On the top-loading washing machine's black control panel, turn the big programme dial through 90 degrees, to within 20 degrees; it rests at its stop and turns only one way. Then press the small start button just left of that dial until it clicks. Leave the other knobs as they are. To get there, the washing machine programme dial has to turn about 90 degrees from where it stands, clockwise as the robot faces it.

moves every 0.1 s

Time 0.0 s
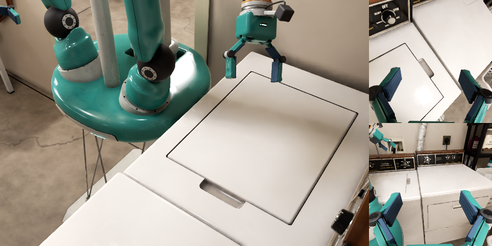C543 R387622468568508427427496432096e379582565 L537624418496573432407472475096e472578483

R500499500 L500499500500500500482
L502502498500499499500
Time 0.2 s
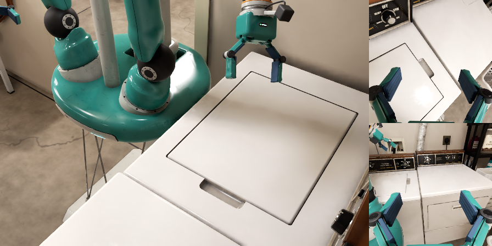C543 R387622468568508427427496432096e379582565 L537624417497573432407472475093e472578483

L505506494500497498500
L509513488499494496500
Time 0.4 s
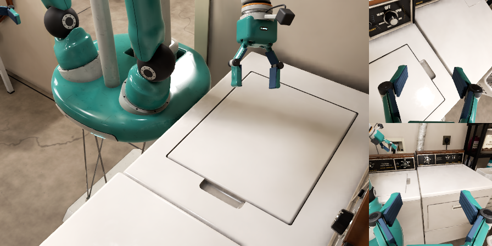C543 R387622468568508427427496432096e379582565 L538626416500573432408474472078e473578484

L514520483499491494500
L516525479499490493500
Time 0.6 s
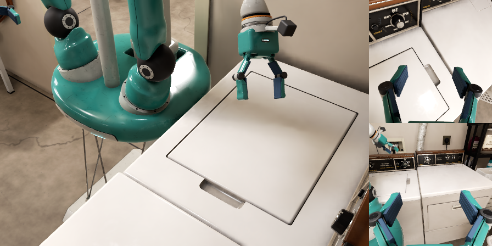C543 R387622468568508427427496432096e379582565 L541631411509572432409478466078e475577487

L517527478498489492500
L517527478498488491500
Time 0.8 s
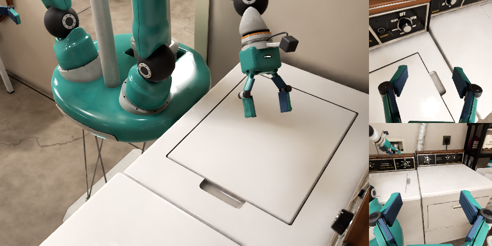C543 R387622468568508427427496432096e379582565 L545638406519571432411483458078e479577489

L517527478498488491500
L516527478497489491500
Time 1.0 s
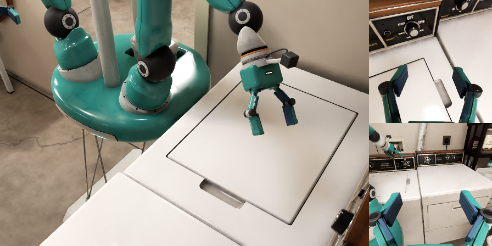C543 R387622468568508427427496432096e379582565 L549644401529568433414488451078e485577490

L515527479496489491500
L514527481496489491500
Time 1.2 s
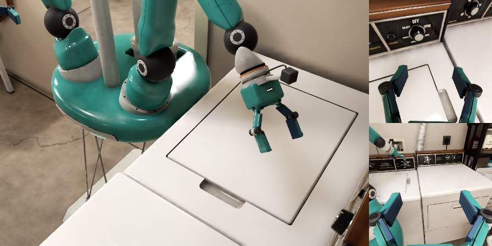C543 R387622468568508427427496432096e379582565 L552650397539564434417492444078e491578487

L514527481496489490500
L513527482495489489500
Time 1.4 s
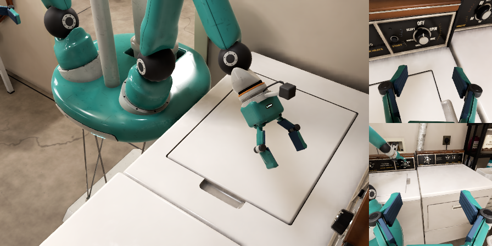C543 R387622468568508427427496432096e379582565 L555655394547560435421496439078e496579482

L512526481493490489500
L512526483492491490500
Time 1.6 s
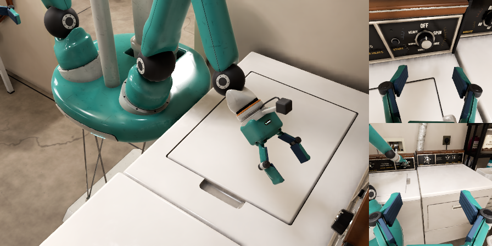C543 R387622468568508427427496432096e379582565 L558663388558551437427499432078e502581474

L512527484492491489500
L513524484491491488500
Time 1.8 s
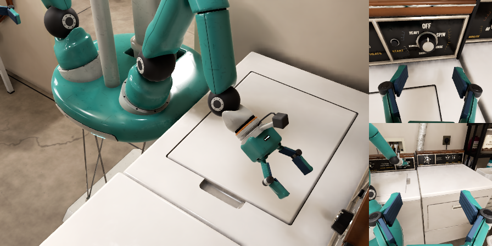C543 R387622468568508427427496432096e379582565 L561669385566542438431501427078e507585464

L513521485490491488500
L513515488490492488500
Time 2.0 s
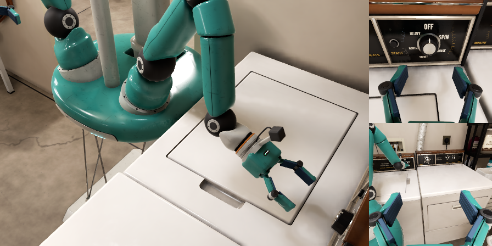C543 R387622468568508427427496432096e379582565 L564673382574531440436501423078e512591454

L513509490490493489500
L510504494492495491500
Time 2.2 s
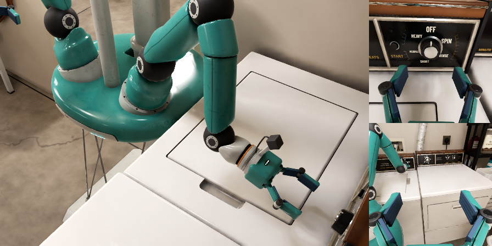C543 R387622468568508427427496432096e379582565 L566675380578521442440500420078e515597446

L506502497494497494500
L502500499497499496500
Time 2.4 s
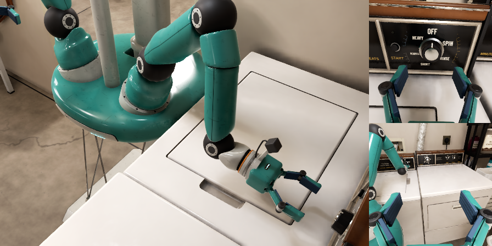C543 R387622468568508427427496432096e379582565 L567676379580516442442500419078e516600442

hold
L500499500500500500500
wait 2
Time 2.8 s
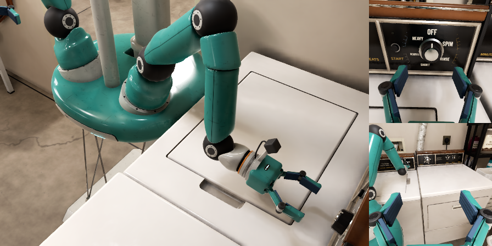C543 R387622468568508427427496432096e379582565 L567676379580515442442500419078e517601441

hold
L501498501
hold
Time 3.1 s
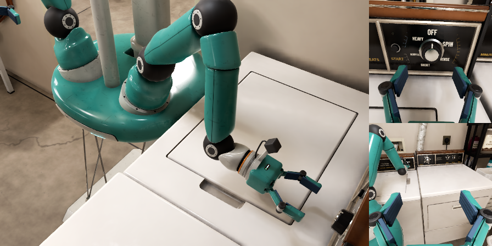C543 R387622468568508427427496432096e379582565 L567676379580515442442500419078e517601442

L501498500
hold
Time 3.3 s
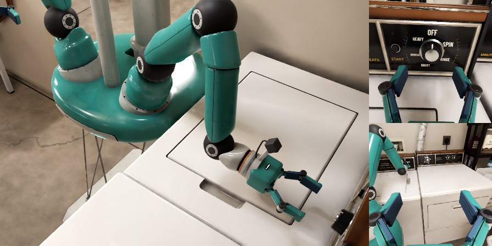C543 R387622468568508427427496432096e379582565 L567675379580515442442500419078e517601442

hold
L501499499
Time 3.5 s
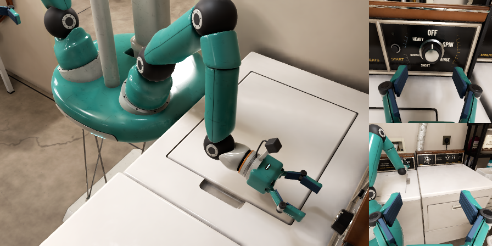C543 R387622468568508427427496432096e379582565 L567675379580515442442500419078e517601442

L508498494
L517498487
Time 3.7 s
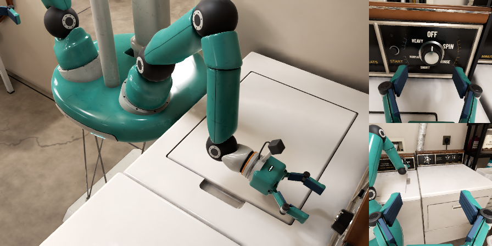C543 R387622468568508427427496432096e379582565 L570675377580515442442500419078e517601442

L522499483500499500500
L523500482
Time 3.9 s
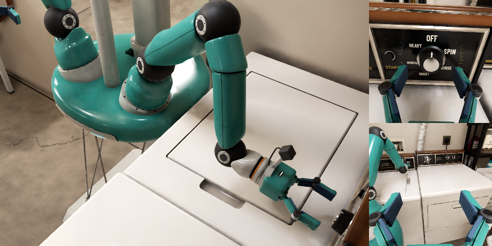C543 R387622468568508427427496432096e379582565 L575675373581515443442500418078e518603440

L520501485
L515500489500500500460
